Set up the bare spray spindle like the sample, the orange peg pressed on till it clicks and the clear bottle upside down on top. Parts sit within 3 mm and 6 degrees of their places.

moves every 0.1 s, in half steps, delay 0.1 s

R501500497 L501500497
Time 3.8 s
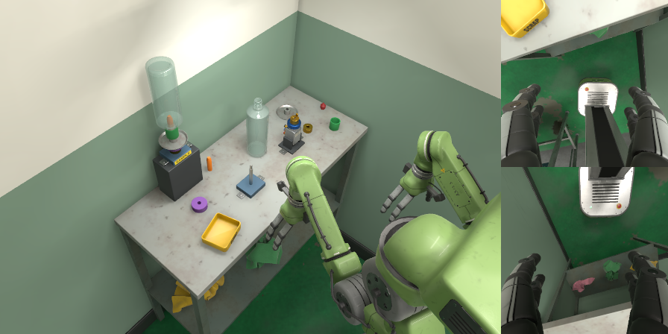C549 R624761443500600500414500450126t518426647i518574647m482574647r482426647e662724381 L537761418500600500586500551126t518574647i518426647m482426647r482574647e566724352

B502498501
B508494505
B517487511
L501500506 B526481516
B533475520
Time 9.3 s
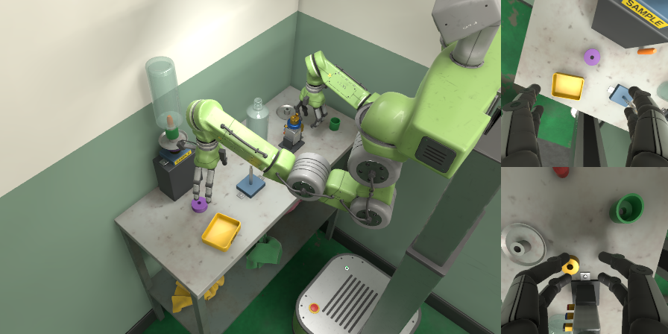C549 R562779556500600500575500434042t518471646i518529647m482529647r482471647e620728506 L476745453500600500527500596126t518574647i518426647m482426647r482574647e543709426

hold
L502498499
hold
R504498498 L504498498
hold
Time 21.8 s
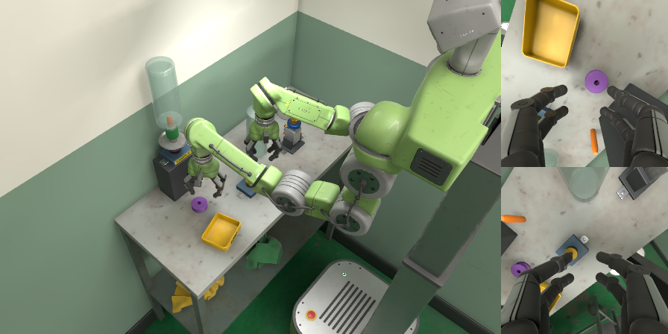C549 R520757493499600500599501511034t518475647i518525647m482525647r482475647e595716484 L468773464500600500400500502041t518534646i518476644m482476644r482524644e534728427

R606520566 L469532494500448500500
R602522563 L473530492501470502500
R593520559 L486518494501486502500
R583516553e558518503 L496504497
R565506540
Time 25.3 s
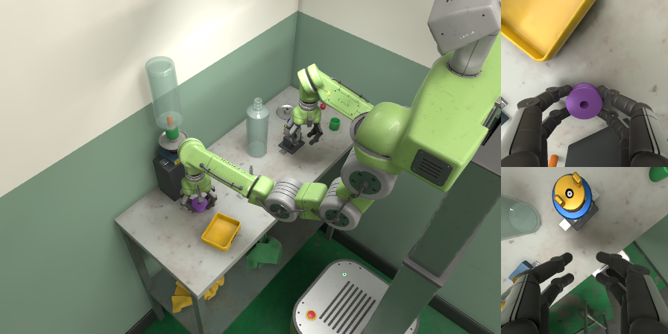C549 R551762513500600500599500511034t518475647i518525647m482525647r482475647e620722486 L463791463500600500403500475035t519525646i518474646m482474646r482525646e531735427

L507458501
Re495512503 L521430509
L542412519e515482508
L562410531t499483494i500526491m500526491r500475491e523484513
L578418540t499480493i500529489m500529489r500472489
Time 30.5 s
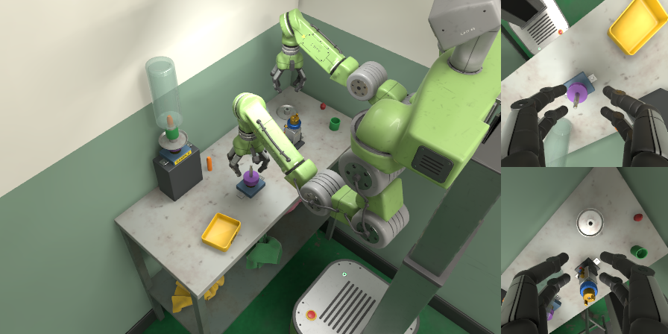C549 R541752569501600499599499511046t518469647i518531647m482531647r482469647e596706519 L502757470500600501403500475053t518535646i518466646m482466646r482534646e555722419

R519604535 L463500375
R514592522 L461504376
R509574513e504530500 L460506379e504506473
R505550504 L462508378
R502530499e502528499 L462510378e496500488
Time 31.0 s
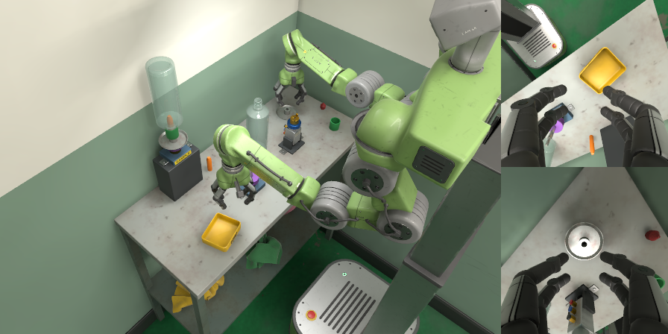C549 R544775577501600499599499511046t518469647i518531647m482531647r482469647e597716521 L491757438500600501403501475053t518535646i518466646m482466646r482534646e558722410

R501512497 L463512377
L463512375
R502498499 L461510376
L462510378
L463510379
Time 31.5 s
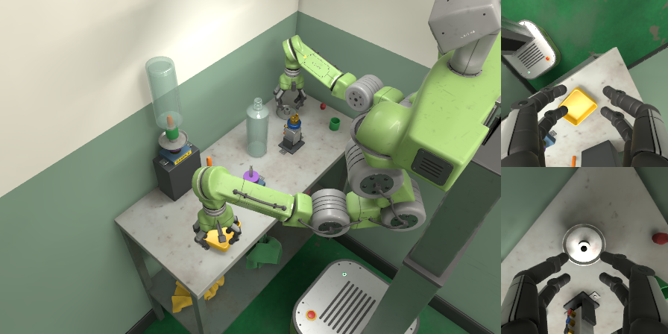C549 R544778577500600500599500511046t518469647i518531647m482531647r482469647e597719521 L480760405501600501403501475053t518535646i518466646m482466646r482534646e552721404

L463510379
L466506389
L470502402
L479500427
L488498452
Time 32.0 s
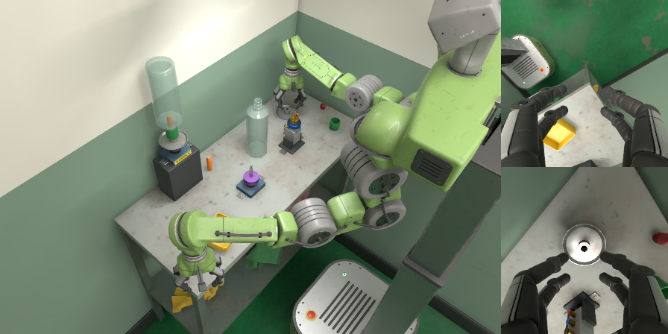C549 R544778577500600500599500511046t518469647i518531647m482531647r482469647e597719521 L471762376501600501403501475053t518535646i518466646m482466646r482534646e541719396

L495496478
hold
hold
hold
hold
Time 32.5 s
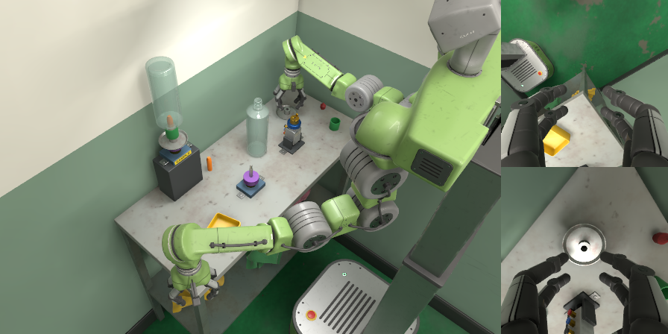C549 R544778577500600500599500511046t518469647i518531647m482531647r482469647e597719521 L469762372500600500403500475053t518535646i518466646m482466646r482534646e540719395

hold
L502500499
hold
hold
hold
R503516501t500506500i500494500m500494500r500506500
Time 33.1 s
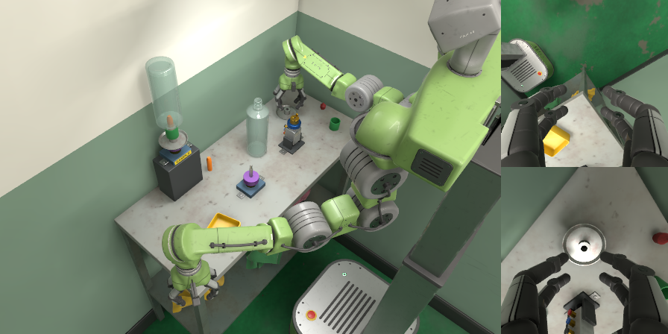C549 R544778577500600500599500511046t518469647i518531647m482531647r482469647e597719521 L469762372500600500403500475053t518535646i518466646m482466646r482534646e540719395

R503534501t500512500i500488500m500488500r500511500
R503542501t500513500i500487500m500487500r500512500
R503540501t500512500i500487500m500487500r500512500
R503532501t500504498i500495498m500494498r500505498
R503522501t500508497i500489496m500488496r500512496
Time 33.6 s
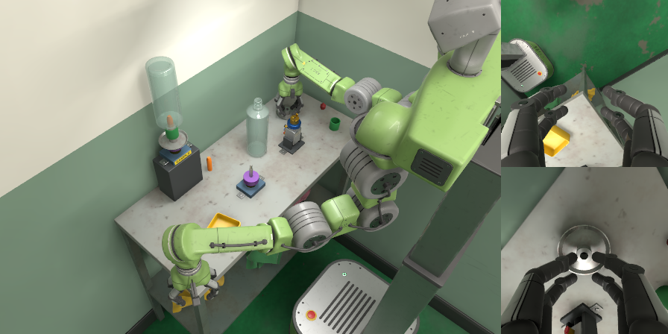C549 R543787577500600500599500511021t518482647i518519647m482516647r482483647e597722521 L469762372500600500403500475053t518535646i518466646m482466646r482534646e540719395

Rt500507497i500490496m500492497r500508497
Rt500508498i500489497m500493498r500507498
R504502498t500509497i500488496m500496498r500504498
Rt500510497i500486496m500496498r500504499
Rt500511496i500485495m500496498r500504498
Ri500483494m500496498r500505498
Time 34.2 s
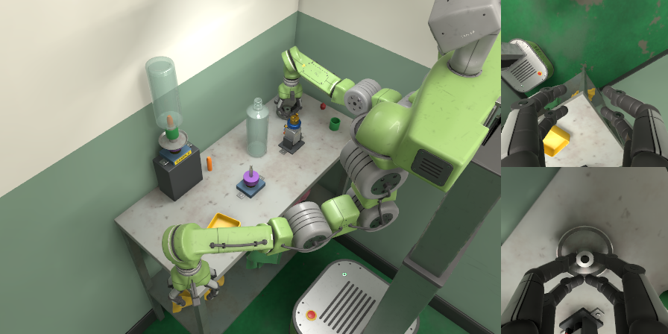C549 R544789577500600500599500511020t518483646i518519646m482506642r482493642e597723521 L469762372500600500403500475053t518535646i518466646m482466646r482534646e540719395

Rt500512496i500482494m500495498r500505498
Rt500513495i500481493m500494498r500506498
Rt500514494i500480492m500493497r500507497
Rt500515494i500479491m500492496r500508496
R504500500t500516494i500477491m500491496r500509496
R504484500t501516493i500476490m500490495r500510495
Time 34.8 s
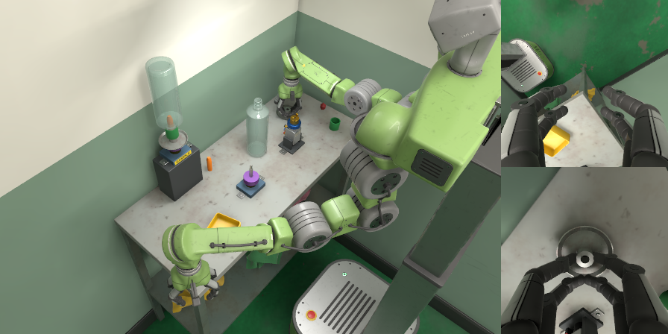C549 R544789577500600500599500511019t518483646i518518646m482506642r482494642e597723521 L469762372500600500403500475053t518535646i518466646m482466646r482534646e540719395

R502460499t501517493i500475490m500489495r500511495
R497424495t500512495i500482493m500496498r500504498
R493400488
R485386481t499511496i500485495m500498499r500502499
R479384473t500513495i500482493m500495498r500505498
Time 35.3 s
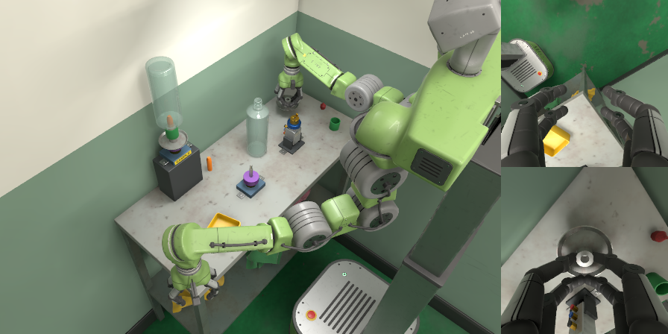C549 R542768575500600500599500511019t518483646i518518646m482506642r482493642e596715520 L469762372500600500403500475053t518535646i518466646m482466646r482534646e540719395

R472388465t500514494i500480492m500493497r500507497
R468390458t500516493i500477490m500490495r500510495
R465394451t500518492i500475489m500488494r500512494
R464400445m500489494
R461406435
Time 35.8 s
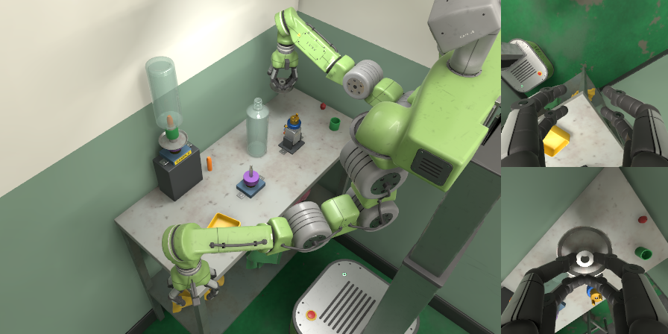C549 R532740563500600500599500511019t518484646i518518646m482505642r482494642e591699516 L469762372500600500403500475053t518535646i518466646m482466646r482534646e540719395

R460414429500500500500t500517493
R458422421
R456432414
R457446407
R458460400
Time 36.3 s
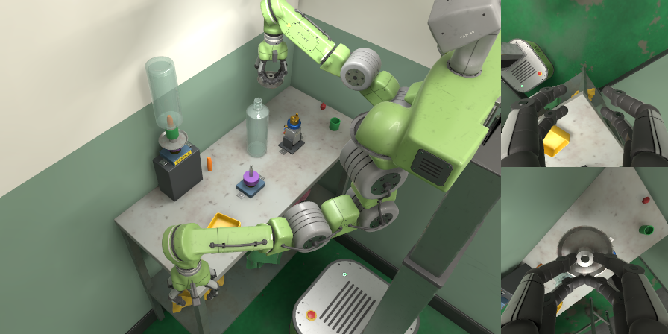C549 R520721541500600501599500511019t518484646i518518646m482505642r482494642e585684507 L469762372500600500403500475053t518535646i518466646m482466646r482534646e540719395

R462476395
R467490391
R471510391
R474526392
R479544398
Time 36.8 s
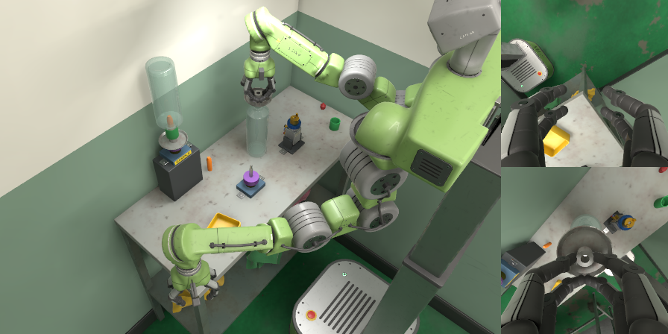C549 R510720511500600501599500511019t518484646i518518646m482505642r482494642e580685493 L469762372500600500403500475053t518535646i518466646m482466646r482534646e540719395

R486556401
R492568409
R494580417e505546463
R498588428e506514481 Le496508500
R501590438
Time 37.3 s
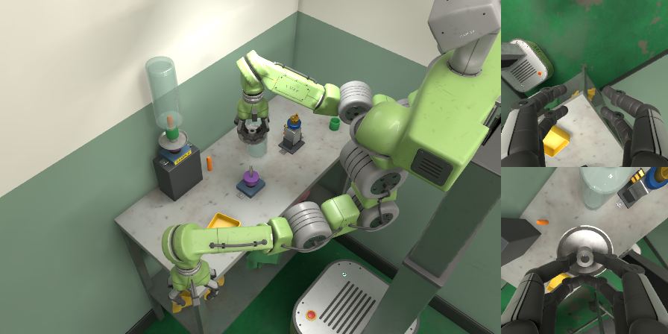C549 R506740487501600500599499511019t518484646i518518646m482505642r482494642e581697482 L469762372500600500403500475053t518535646i518466646m482466646r482534646e540720395

R503584455
R502568474
R503546489
R505528497
R504512500t500514494i500478491m500493496r500508496
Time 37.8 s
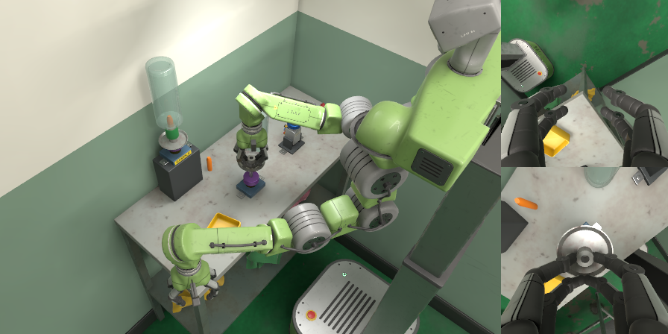C549 R506757480500600500599500511019t518484646i518518646m482505642r482494642e583708479 L469762372500600500403500475053t518535646i518466646m482466646r482534646e540720395

Rt500509497i500486495m500499500r500501500
Rt500508497m500501500r500499500
Rt500510496i500484494m500498499r500502499
Rt500513495i500482493m500495498r500505498
Rt500515494i500480492m500492496r500508496
Rt500516493i500477490m500490495r500510495
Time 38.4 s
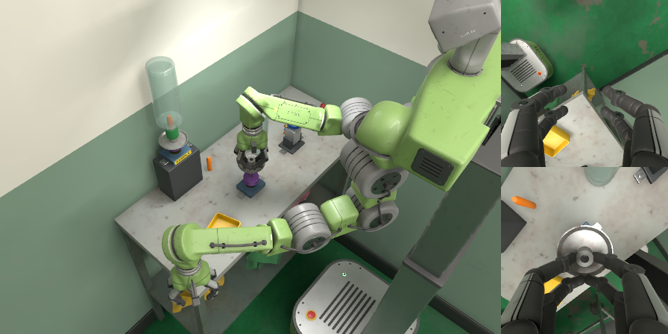C549 R506757480500600500599500511019t519483647i518518646m482506642r482494642e583708479 L469762372500600500403500475053t518535646i518466646m482466646r482534646e540720395

Rt500518492i500475489m500488494r500511494
R503498501
Rr500511495
Rm500489495
hold
R503504501
R503516501
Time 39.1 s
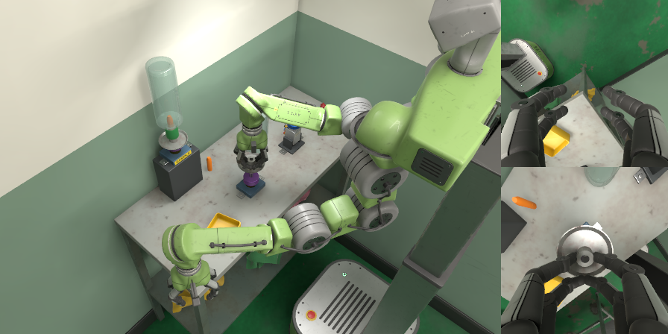C549 R506758480500600500599500511019t519484646i518518646m482505642r482494642e583708480 L469762372500600500403500475053t518535646i518466646m482466646r482534646e540720395

R504522500
R504520498
R502514499
R503510501
R504508500
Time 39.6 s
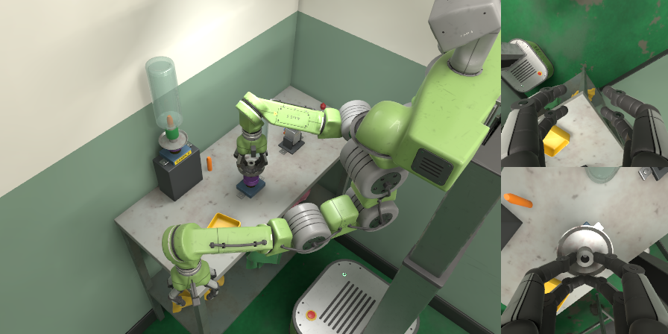C549 R506763480500600500599500511019t519484646i518518646m482505642r482494642e583711479 L469762372500600500403500475053t518535646i518466646m482466646r482534646e540720395

R504508500
R503512501
R503518501
R503526501
R504532500
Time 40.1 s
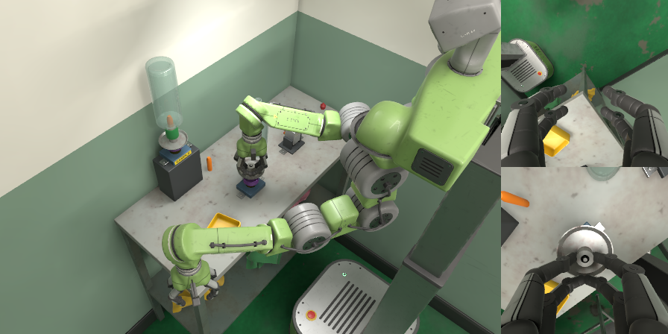C549 R506767480500600500599500511019t519484646i518518646m482505642r482494642e583714480 L469762372500600500403500475053t518535646i518466646m482466646r482534646e540720395

R504530500
R503520501
R503510501
hold
Ri501475489
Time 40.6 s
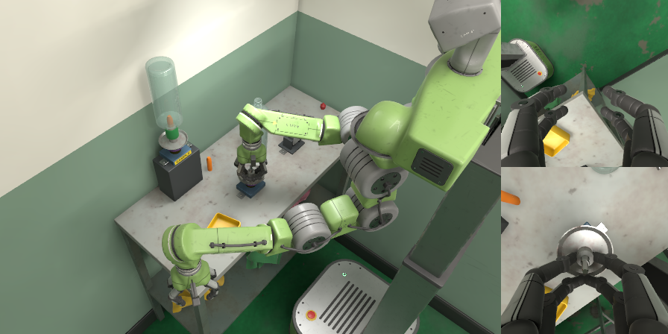C549 R506773480500600500599500511019t519484646i518518646m482505642r482494642e583716480 L469762372500600500403500475053t518535646i518466646m482466646r482534646e540720395

Ri501475489
Ri501475489
Rt500509497i501487496m500494498r500506498
Rt500499500i500499500m500499500r500501500
R502498499500498500500i500501500m500501500r500499500
Rt500499500i500502500m500501500r500499500
R504500500t500499500i500502500m500502500r500498500
R504500500t500498500i500502500m500503500r500497500
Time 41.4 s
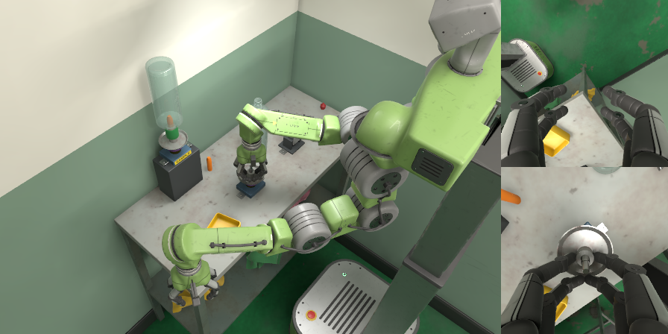C549 R506773480500600500599500512024t519481647i518521647m482507643r482492643e583716479 L469762372500600500403500475053t518535646i518466646m482466646r482534646e540720395

R503488501t500491500i500508500m500514502r500487502
R503470501500502500500t500488500i500511500m500520503r500481503
R508446502t500491500i500508500m500518503r500482503
R516420505m500512502r500488502
R538416516500498500500t500499500m500506501r500494501
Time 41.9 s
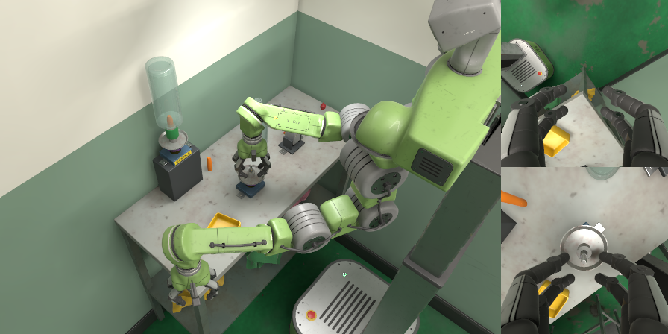C549 R507762481500600500599500511045t519470647i518531647m482527646r482473646e584711480 L469762372500600500403500475053t518535646i518466646m482466646r482534646e540720395

R567430532500494500500r500497501
R590454549500492500500m500502500r500498500
R603476561499488498500e580504518
R604494567501486497500e577526518 Le497498499
R601506571501486497500
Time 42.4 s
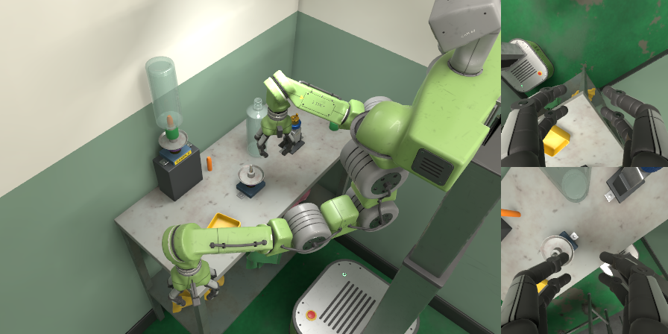C549 R530751494498600500598502520045t519470647i518531647m482530646r482470646e604712484 L469762372500600500403500475053t518535646i518466646m482466646r482534646e540720395

R598514572501486497500
R595520576501486497500
R593524580501486497500
R592526582501486497500
R588528584501486497500
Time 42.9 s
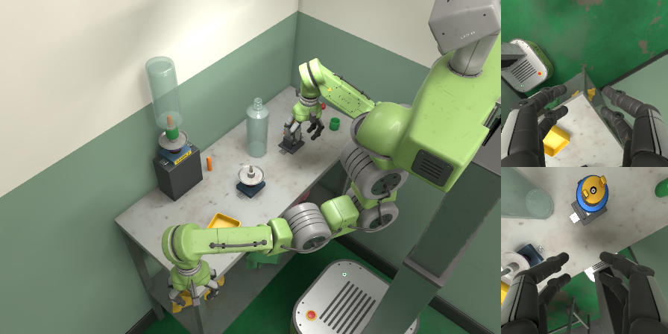C549 R555756514498600500595502532045t519470647i518531647m482530646r482470646e622720486 L469762372500600500403500475053t518535646i518466646m482466646r482534646e540720395

R585530586501486497500
R582532590501484497500
R578534590501484497500
R574536592502486499500
R571536594502488499500
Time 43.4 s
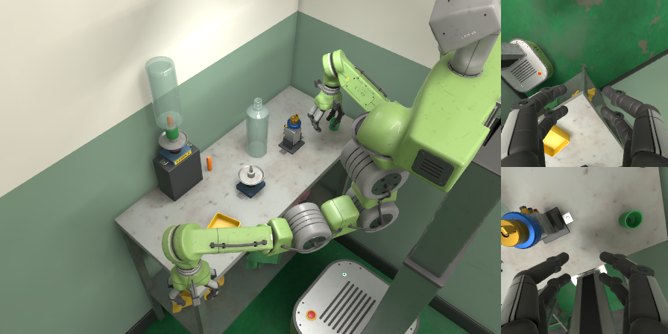C549 R575765538499600499589501545045t519470647i518531647m482530646r482469646e629723487 L469762372500600500403500475053t518535646i518466646m482466646r482534646e540720395

R566536594502490499500
R559538589502492499500
R544534574
R531528554
R519518531
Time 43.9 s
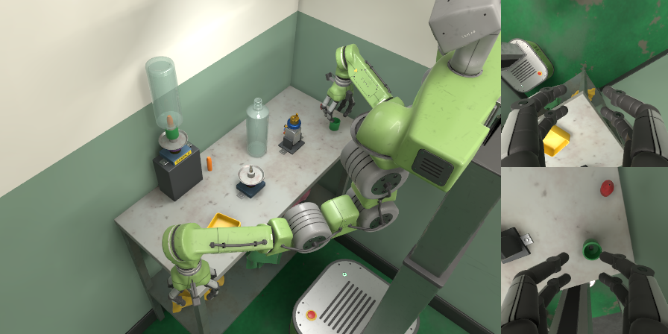C549 R588774559500600499587501550045t519470647i518531647m482530646r482469646e628726495 L469762372500600500403500475053t518535646i518466646m482466646r482534646e540720395

R508508511
hold
hold
hold
hold
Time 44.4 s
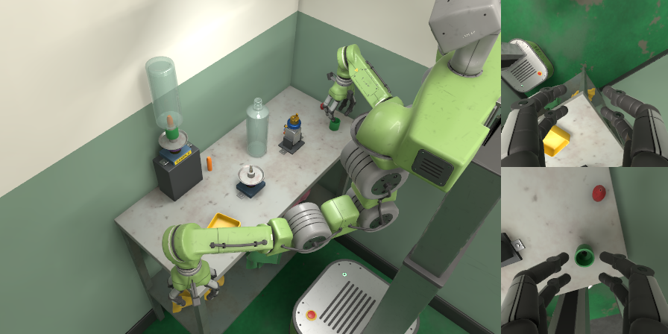C549 R589775561500600500587500550045t519470647i518531647m482530646r482469646e628727496 L469762372500600500403500475053t518535646i518466646m482466646r482534646e540720395

hold
hold
R502500499
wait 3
R503518501t500506500i500494500m500495500r500505500
R503536501
R503542501
R502538499t500506500i500494500m500495500r500505500
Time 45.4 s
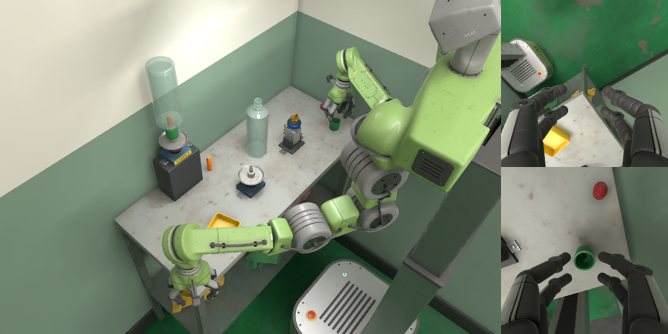C549 R589780561500600499587500550036t519475647i518526647m482527646r482473646e628730495 L469762372500600500403500475053t518535646i518466646m482466646r482534646e540720395

R502530499t500505500i500494500m500495500r500504500
R502522499t500506500i500494500r500504500
Rt500506500i500494500m500495500r500504500
R502502499t500505500i500494500m500495500r500504500
Rt500506500i500494500r500504500
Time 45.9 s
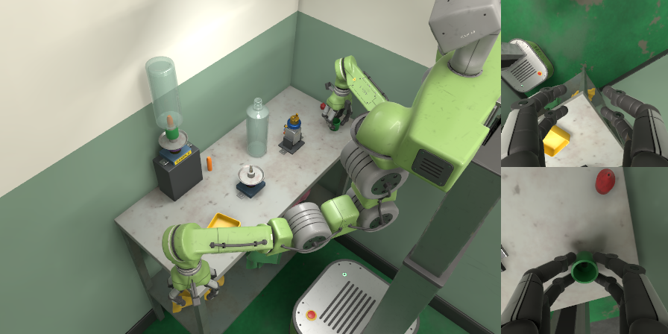C549 R589787561500600500587500550021t519482647i518519647m482521647r482479646e628732495 L469762372500600500403500475053t518535646i518466646m482466646r482534646e540720395

Rt500500499i500499499m500501500r500504500
Rt500506498i500492497m500493498r500506498
Rt500513494i500481491m500481492r500517493
Rt500521491i500471486m500471487r500526488
Rt499521490i500471485m500471486r500527487
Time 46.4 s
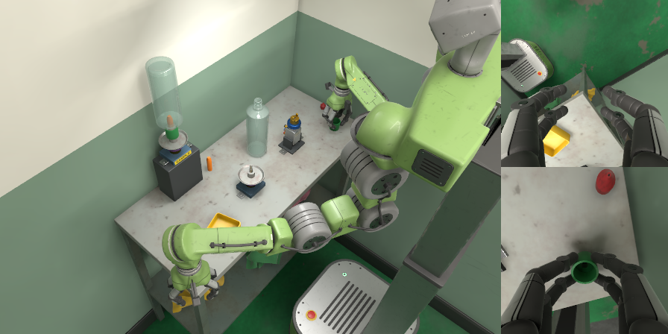C549 R589787561500600500587500550015t519485646i518516646m482518646r482482646e628732495 L469762372500600500403500475053t518535646i518466646m482466646r482534646e540720395

Ri500472486
Rm500473487
R503496501
R502480499
R498460492
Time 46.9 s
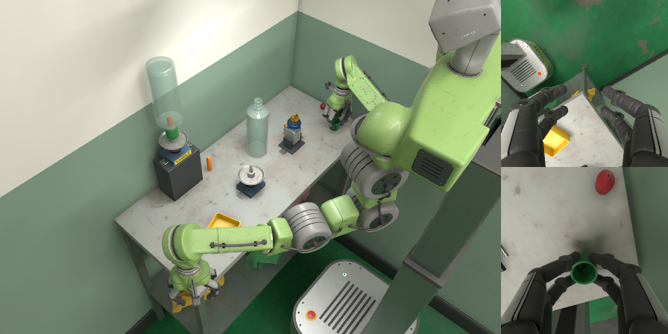C549 R589785561500600500587500550010t520488645i518514645m482517646r482482646e628731495 L469762372500600500403500475053t518535646i518466646m482466646r482534646e540720395

R484442466
R469432437
R453436416
R441444407
R434452406
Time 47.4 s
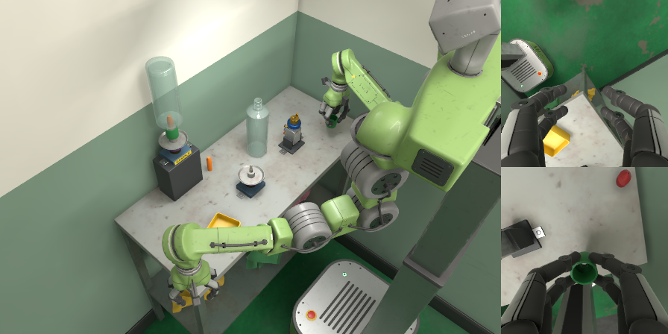C549 R579769544500600501587500550010t520488645i518514645m482517646r482482646e629725488 L469762372500600500403500475053t518535646i518466646m482466646r482534646e540720395

R428458407
R424462409
R421466411
R417468413
R414468415
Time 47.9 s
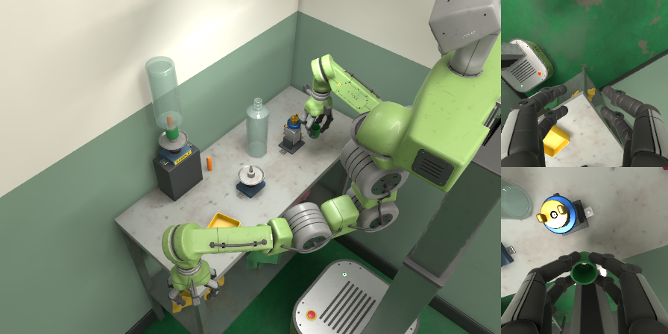C549 R557759520500600500587499550010t520488645i518514645m482517646r482482646e623720487 L469762372500600500403500475053t518535646i518466646m482466646r482534646e540720395

R410470417
R407474420
R405476424
R401478426
R398484432e411472486
